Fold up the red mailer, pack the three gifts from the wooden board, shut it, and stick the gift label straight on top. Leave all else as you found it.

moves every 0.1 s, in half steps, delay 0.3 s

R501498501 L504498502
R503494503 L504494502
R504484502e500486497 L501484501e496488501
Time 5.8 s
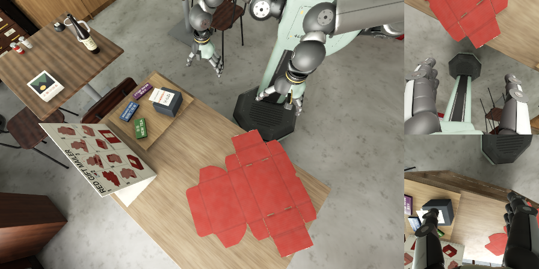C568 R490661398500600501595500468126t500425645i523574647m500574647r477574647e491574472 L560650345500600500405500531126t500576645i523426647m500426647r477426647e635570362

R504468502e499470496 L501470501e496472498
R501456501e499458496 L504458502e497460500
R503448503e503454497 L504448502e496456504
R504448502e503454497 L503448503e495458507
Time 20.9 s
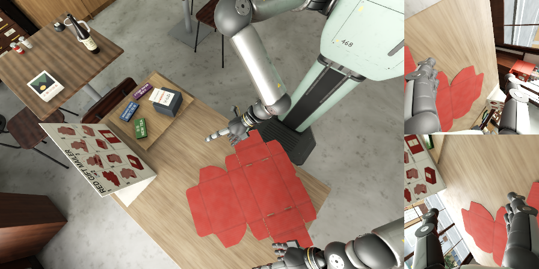C568 R507689322436574479571567522126t500425645i523574647m500574647r477574647e514583373 L543688209436574480429433477126t500576645i523426647m500426647r477426647e650603262

R501538501 L503532500
R501528501 L503522503
R501518501e506508492 L503516503
R500512503e503506494 L501510501
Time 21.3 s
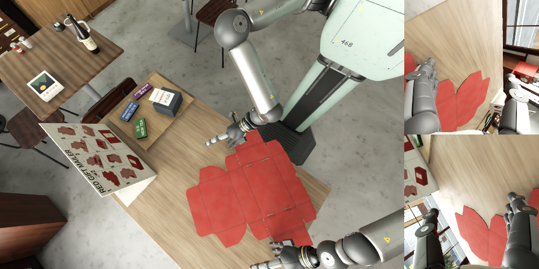C568 R506701322436574479570567523126t500425645i523574647m500574647r477574647e514592371 L544699209437575479429433477126t500576645i523426647m500426647r477426647e648611263

L501504501
R500506503
Ri500502499
Ri500503499m500502499
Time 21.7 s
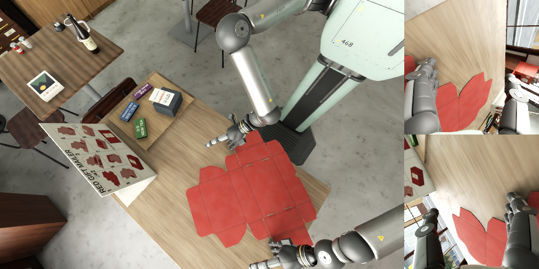C568 R506704322437574479571567523126t500425645i523572647m500573647r477574647e515594370 L544702209436574479429433477126t500576645i523426647m500426647r477426647e646614264

R497504503500498500500 L504502504
R490506507502492496500i500504499e479506533 L512504516501496499500
R480508510505482490500m500503499e455510570 L524504529503490494500
R465510515508472485500i500504499e445506604 L536504546505486490500i500498499m500498499r500498499
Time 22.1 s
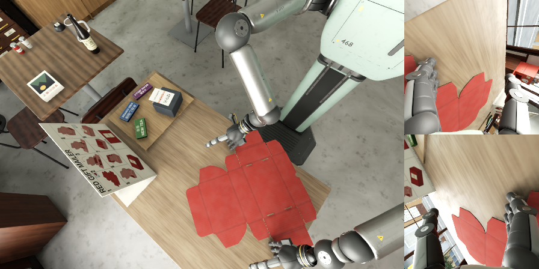C568 R506704322437575479571566524126t500425645i523572647m500572647r477573647e515594370 L544702209437575479429433477126t500576645i523427647m500427647r477427647e646614264

R457512515509466481500m500501500e445514618 L541504554505482487500i500497499m500497499
R451512509511462479500e456522613 L545504556505480487500i500496499m500497499r500497499
R450514502514460479500i500501499m500499500e472524585 L545506556506480486500i500497499m500497499
R455514498514460479500i500499500 L546506553509478486500i500498499e510482496
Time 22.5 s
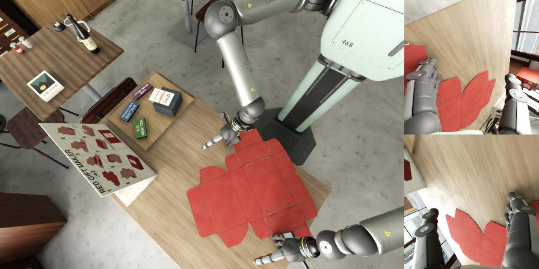C568 R501706323449582475573557538126t500424645i523575647m500575646r477574647e507594384 L550703215443578476428438469126t500576645i523428647m500427647r477427647e651610262

R462512500515462481500i500498500m500499500 L547508552511476485500m500499500
R473510509513472485500i500497501 L548508551511476485500m500501500
R484506518511480488500i500497501e497510511 L547508555511476485500i500501500m500501500
R491496519507490493500e494512517 L545508556512478486500
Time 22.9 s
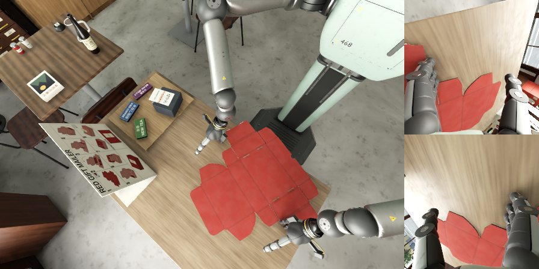C568 R492709324472592474567538563126t500424645i523577645m500574646r477574647e501597402 L560704226455585472428447455126t500576645i523425646m500425646r477425647e657606260

R495484518e496504514 L543506556511478488500r500499500
R508474512e497496511 L538508554511480488500r500499500
R524468508500500500500e498490507 L536508554513482488500
R550470514e498486504 L527506551512486489500r500500499
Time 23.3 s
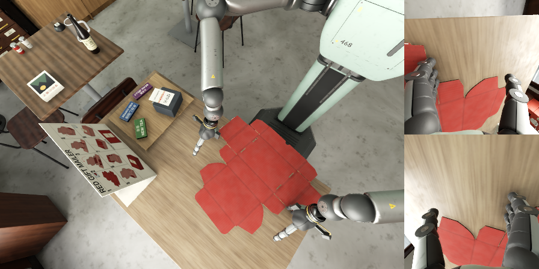C568 R488710327482596478562528574126t500424645i523574646m500574646r477574647e500598405 L570707238470591473433459438126t500576645i523426646m500426647r477426647e659605259

R574476522501500499500 L519504545507492493500r500500499
R589480527 L511494530504496496500
R593482529501500499500 L506486516503498497500
R579486525501500499500 L506476500506496500500r500499500
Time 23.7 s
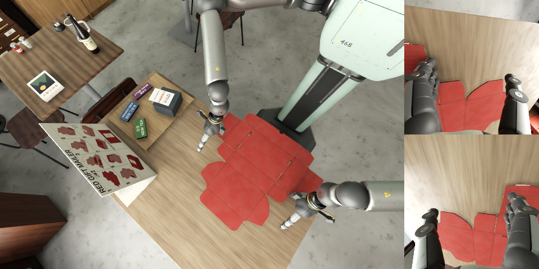C568 R496704330482596479562528574126t500424645i523574646m500574646r477574647e500596409 L577708249480595477438470428126t500576645i523426646m500426647r477427647e658605260

R558490520 L509472486510492502500
R535494512 L512474481515484505500
L515478484524476508500
L516484488529472509500
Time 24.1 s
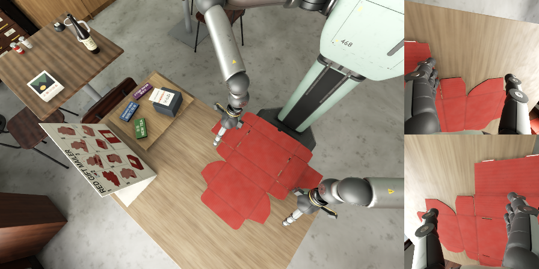C568 R512701335483596479562527574126t500424645i523574646m500574646r477574647e499594410 L578706252482596479440473425126t500576645i523426646m500426647r477426646e658604260

L516486488532468511500
L518488490532466511500
L519488491532466511500
L518488490532466511500
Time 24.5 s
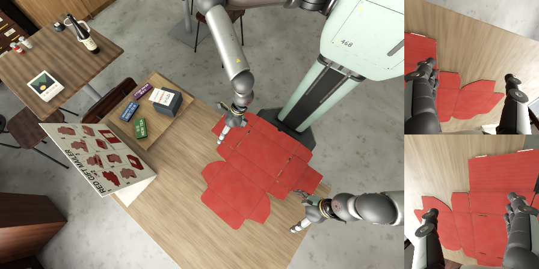C568 R516700336483596479562526574126t500424645i523574646m500574646r477574647e500594409 L581701249478598495457486411126t500576645i523426646m500426647r477426646e665603258

L518488490533468513500
L519488491533468513500
L519488491533466510500
L518488490533468510500
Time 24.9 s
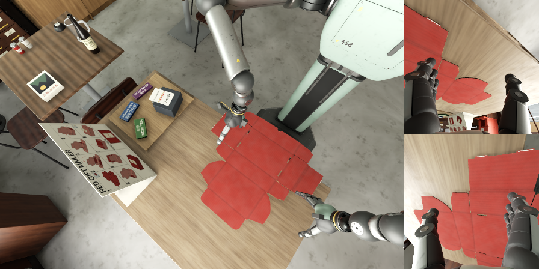C568 R516700336483596480562526574126t500424645i523574646m500574646r477574647e500594409 L585698246469594512482507402126t500576645i523426646m500426647r477426646e674606258

L517490492532468511500
L517490492532468511500
L517490492532468511500
L514490495525474510500
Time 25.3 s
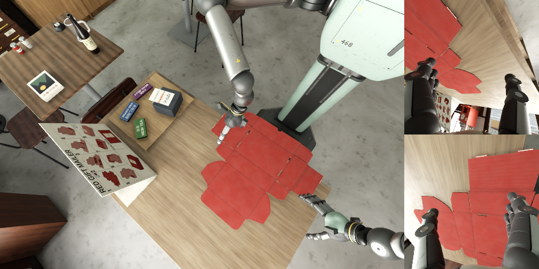C568 R516700336483596480562526574126t500424645i523574646m500574646r477574647e500594409 L588696244456586526506531405126t500576645i523426646m500426647r477426646e683610259

L513492496519480507500
L506494500511488503500
hold
hold
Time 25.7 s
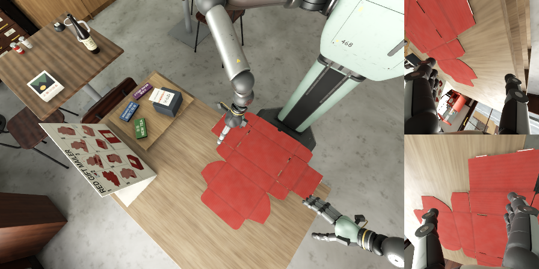C568 R517700336483596480562526574126t500424645i523574646m500574646r477574647e500594409 L591694243444576533522552417126t500576645i523426646m500426647r477426646e691614260

hold
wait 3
L500500503
hold
hold
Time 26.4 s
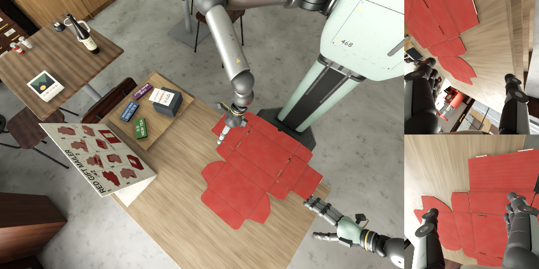C568 R517700336483596480562526574126t500424645i523574646m500574646r477574647e500594409 L592694242442575533525555420126t500576645i523426646m500426647r477426646e693615261

hold
B497497500
B489488501
B478476502
L501490513499500501500 B472469503
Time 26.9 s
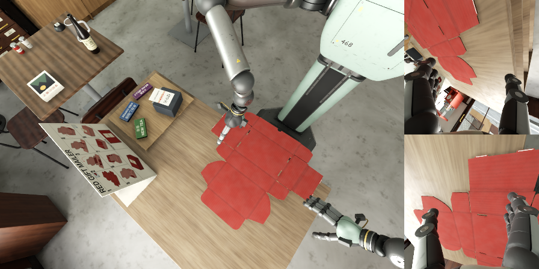C568 R516700336483596480562526574126t500424645i523574646m500574646r477574647e500594409 L591694242442575533525555420126t500576645i523426646m500426647r477426646e693615261

B471468503
B477475502
L499506493 B488487501
hold
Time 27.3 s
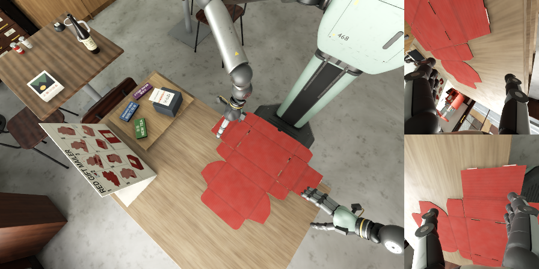C568 R515700347483596480561526575126t500424645i523574646m500574646r477574647e498594421 L591694254442574533525555420126t500576645i523426646m500426647r477426646e693615273

hold
hold
hold
hold
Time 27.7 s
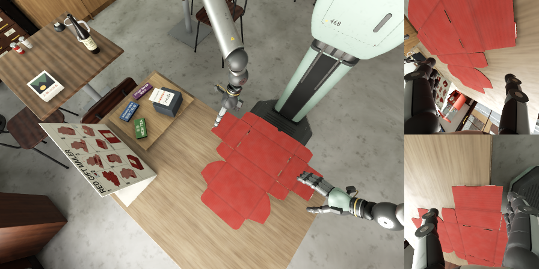C568 R514700357484596479561527575126t500424645i523574646m500574646r477574647e497594429 L590693264441574532525554420126t500576645i523426646m500426647r477426646e691615283

hold
hold
hold
hold
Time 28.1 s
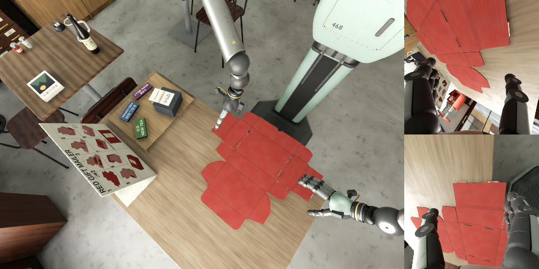C568 R515700355483596480561526575126t500424645i523574646m500574646r477574647e497594429 L590694262441574533525555420126t500576645i523426646m500426647r477426646e692615282

R501510501t500501500i500499500m500498500r500499500 Lt500499500i500502500m500501500r500501500
R503522503t500504500i500495500m500495500r500496500 Lt500496500i500505500m500504500r500505500
R503532503t500508500i500492500m500492500r500493500 L497500500504496502500t500492500i500508500m500508500r500508500
R503538500t500510500i500490500m500490500r500491500 L490504492510492502500t500490500i500510500m500510500r500510500
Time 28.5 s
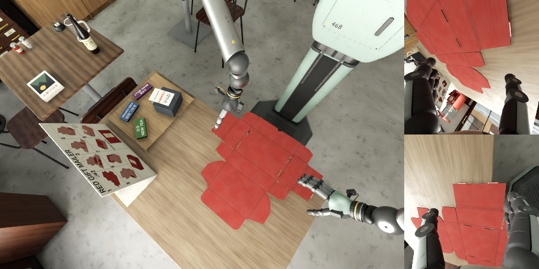C568 R514700355484596480561526575126t500424645i523574646m500574646r477574647e497594429 L590694263441574533525555420126t500576645i523426646m500426647r477426646e692615282

R501534499500502500500t500511500i500490500m500490500r500490500 L483512481521486505500t500489500i500510500m500510500r500510500
R500528500t500509500i500495500m500495500r500496500 L474518472532478509500t500491500i500510500m500510500r500510500
R500520500i500496500m500496500r500496500 L468524467541472509500t500493500i500511500m500511500r500511500
R501514501t500499500r500497500 L464524463543470509500t500494500i500511500m500511500r500511500
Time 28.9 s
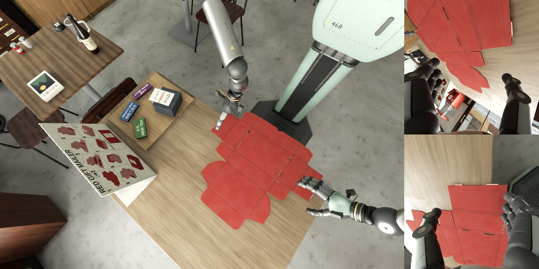C568 R515707355483596480561526575116t500432645i523566647m500566647r477566647e497598427 L589694262440573533527558423116t500568645i523435647m500434647r477434647e691616282

R501512501t500499499 L464526463545468511500t500494499i500512500m500511500r500511500
R500512500t500501499i500498500r500497500 L464526463543468512500t500493499i500511500m500511500r500511500
R500508500t500504501i500496501m500496501 L469522469535474509500t500492499i500512500m500512500r500512500
Rt500512502i500492501m500493501r500493501 L477516478527480506500t500491500i500512500m500512500r500512500
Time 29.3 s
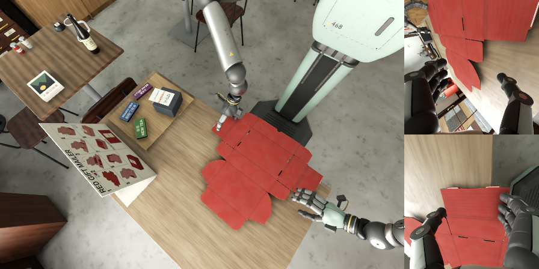C568 R515712355483597480562526574102t500439646i523560647m500559647r477561647e497601426 L582699255428557540535579449094t500559646i523448647m500447647r477447647e678624283

Rt500515502i500490501m500491501r500491501 L489506488514488504500t500490500i500505500m500510500r500510500
Rt500512501i500491501m500492501 L497500497504496502500t500490500i500505500m500505500r500505500
Rt500506500i500494501m500495501r500494501 Lt500490500i500503500m500503500r500504500
Rt500500499i500497501m500498501r500497501 Lt500490500r500502500
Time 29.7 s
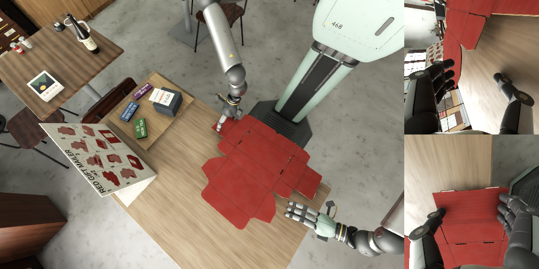C568 R515713355484597481562525575100t500441646i523559646m500558647r477559647e497602425 L575704248417541539536591481073t500551645i523461647m500461647r477460647e660632287

Rt500497499i500499500m500499500r500499500 Lt500497500i500502500m500503500r500503500
Rt500495499m500499500 Lt500488498i500508499m500508499r500508499
Rt500494499i500500501m500501500r500500499 L495500507t500498500i500501500m500501500r500501500
Rt500494499i500500501 L478504517t500498500i500499500m500498500r500498500
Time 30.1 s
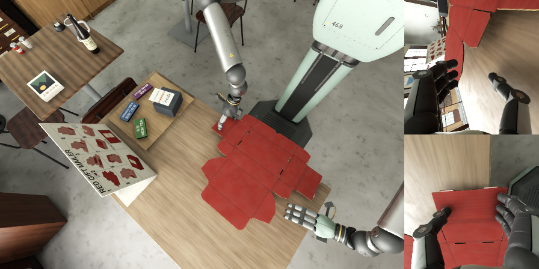C568 R515713356484597481562525575087t500451646i523556647m500556647r477556647e497602425 L574704247416539538536592484057t500540645i523466647m500466647r477466647e658633288

L457506530499500499500t500500501
Ri500499500r500501501 L444506540m500498500r500498500
Rt500497500i500499500 L443504541499500499500
L444500543499500499500
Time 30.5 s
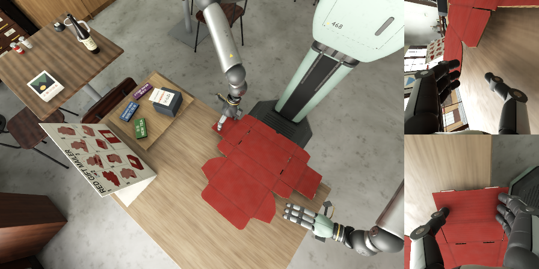C568 R515713355484597481562525575094t500446645i523558647m500558647r477556646e497602425 L572705248416539538536592483048t500535645i523469646m500469647r477469647e657633288

L450498540
L453498537
Ri500499500 L459498535
Rr500501500 L465498529
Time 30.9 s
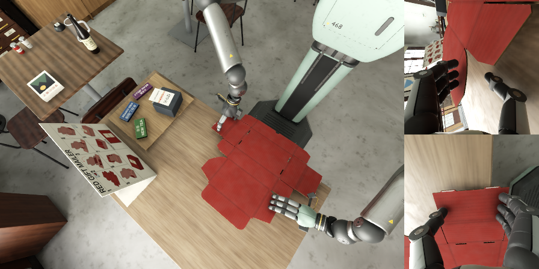C568 R515713355484597481562525575098t500443645i523558646m500558647r477557647e497602425 L560706257417541538537591483049t500535645i523467646m500467647r477467647e656636290

L473498521
L488498514
Rm500499500
L503498500
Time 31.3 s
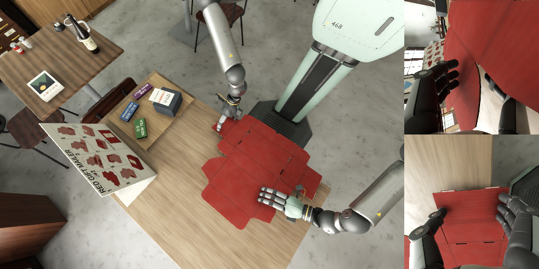C568 R515713355484597481562525575099t500442645i523558646m500558647r477557647e497602425 L550706264417541538537591483049t500534645i523467646m500467647r477467647e654638291

hold
hold
R501500501t500504500i500493500m500493500r500496500 Lt500497500i500502500m500503500r500502500
R501496501t500514501i500488501m500487501r500491501 Lt500494500i500506500m500506500r500506500
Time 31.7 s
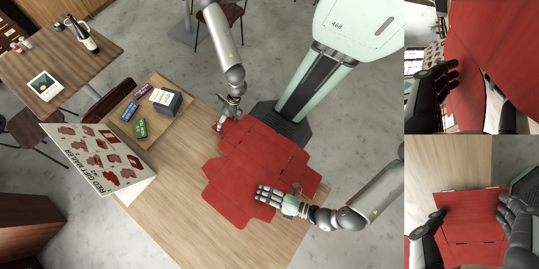C568 R515713355484597481562525575099t500442645i523558646m500558646r477557647e497602425 L549706265417541538537591483049t500534645i523467646m500467647r477467647e653639292

R500486500t500527500i500482501m500482501r500484501 Lt500490500i500509500m500509500r500509500
R501478499t500534496i500480500m500480500r500480500 Lt500489500i500511500m500511500r500511500
R506478497t500529495i500483499m500483499r500483499 Lt500498499i500504500m500503500r500503500
R504484499t500483499i500500499m500500499r500500499 Lt500493497i500501499m500502499r500502499
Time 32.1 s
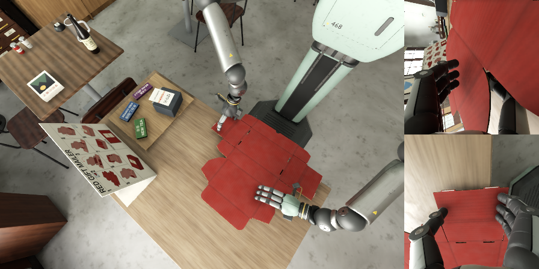C568 R515713355484597481562525575091t500445645i523554646m500554646r477555647e497602425 L548706265417541538537591483045t500533645i523469646m500469647r477469647e653639292

Rt500476501i500502500m500502500r500502500 Lt500484493i500505497m500506497r500505497
Rt500479501i500500501m500500501r500501500 Lt500473488i500511496m500512496r500512496
Rt500496499i500495500m500495500r500495500 Lt500477489m500511496r500511496
R504496499t500505500i500495500 Lt500481491i500512497m500512497r500513497
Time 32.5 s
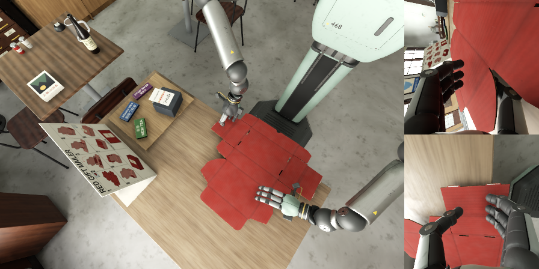C568 R515709355483597480562526574044t500472644i523535646m500534646r477536647e497600426 L548706265417541538537591483031t500525645i523477646m500477647r477477646e654639292

R528484480506500495500t500509500r500495500 Lt500491498i500508499m500508499
R556472457512498492500t500511500m500499500 L501496504t500499503i500505501m500506500r500506500
R571480441515498489500t500513499i500493499m500493499r500493499 Lt500501503i500503501m500505500r500504500
R578494434516500488500t500501500i500499500m500500501r500499500 Lt500501502i500502500m500503500r500502500
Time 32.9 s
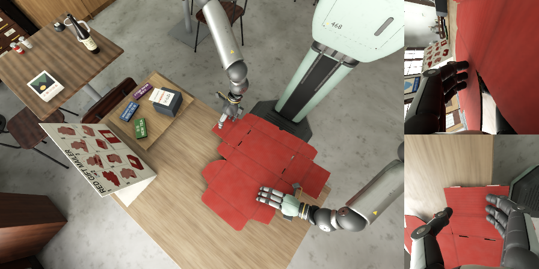C568 R515708354483596480562526574062t500454645i523535646m500534647r477536647e497600426 L548706265417541538537591483001t500505636i523486643m500486643r477486643e654639292

R577504436515500489500t500501500m500501500 Lt500501502i500500501r500501501
R577504436515500489500t500500501e553506401 Lt500502502i500499501m500500501r500500501
R572508440515500489500t500501500 Lt500502502i500498502m500499501
R566512445512500489500 Lt500502501
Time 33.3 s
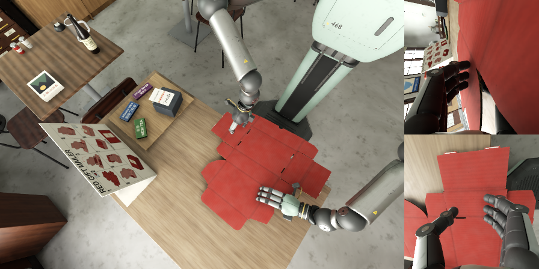C568 R529705343491599489563514577047t500465645i523530646m500530646r477531646e503599407 L548706265417541538537591483002t500508641i523489644m500488645r477487645e654639292

R550524460509500492500t500501500
R534534472504500496500 Lt500501500
R518536487501500499500 Lr500500501
R504532499 Lt500501501
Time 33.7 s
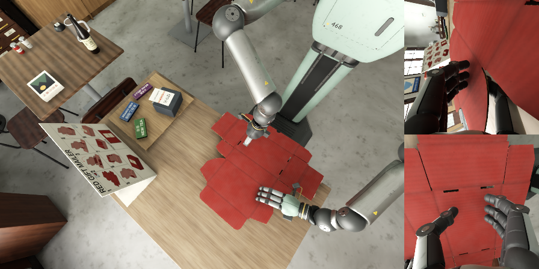C568 R545707329500600500563500577050t500465645i523532646m500533646r477532647e514602387 L548706265417541538537591483006t500512643i523487646m500488646r477486646e654639292

R501526504 Li500499500m500499501
R501522504
R501518504r500501500
hold
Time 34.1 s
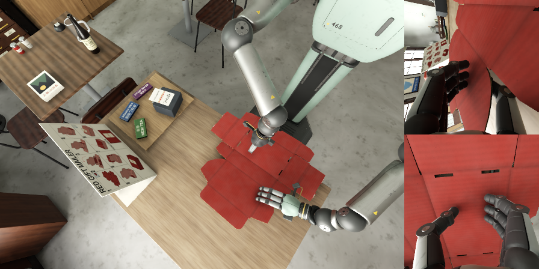C568 R550714325501600503564497577049t500466645i523532646m500533646r477532647e520607381 L549706265417541538537591483010t500516645i523487646m500488646r477486647e654639292

R503516506
Rt500499501
hold
Ri500501501m500500501r500501501 L501492501497502500500
L507488502493504501500t500496499
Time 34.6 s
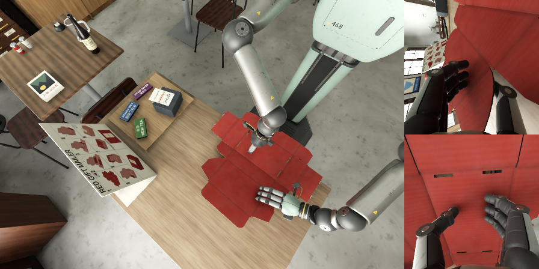C568 R550715325501600502564498577050t500466644i523533646m500533646r477533646e520607381 L549706265417540538537591483014t500519646i523486646m500487647r477485647e653639292

L511478506487510504500
L514470509481516506500
Rt500498501 L518462516474522510500
L520458522471526513500
L524460527468528515500
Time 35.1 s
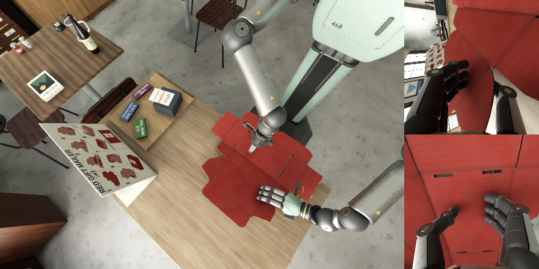C568 R550715325501600502564498577049t500466644i523532647m500533647r477533647e520607381 L550704266418541539534591476015t500519646i523486646m500487647r477485647e656638291

Ri500502500r500502500 L524462529465530518500
L528466534466532520500
Rt500498502 L531468537465532521500
L531476537468530518500
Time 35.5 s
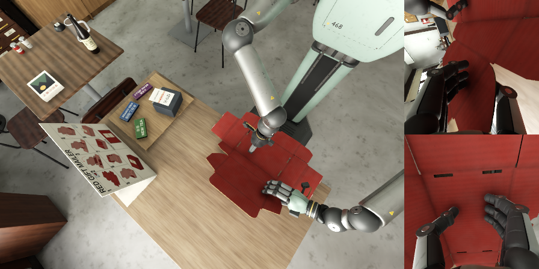C568 R550715325501600502563498577049t500466644i523533647m500533647r477533647e520607381 L554696270421541545518586452016t500521647i523486646m500487647r477485647e664634287

Rt500497502 L528482534474526516500
Ri500500501r500500501 L516490521485514511500
Ri500499500r500499500 L504498504499502501500
L488508487513490491500
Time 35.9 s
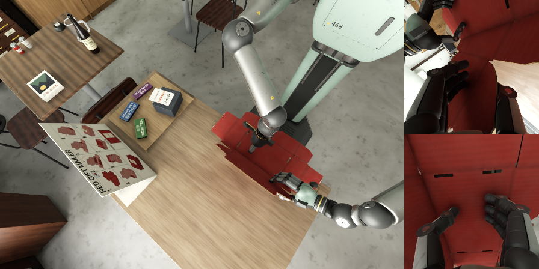C568 R550715325501600502563498577049t500466645i523534647m500533647r477534647e520607381 L560690277425542552491571430016t500521647i523486646m500487647r477485647e673629285

L473514473525478483500
Rt500497501 L470520470529472479500
L472522472531472477500
Rt500496501 L476524473531472480500
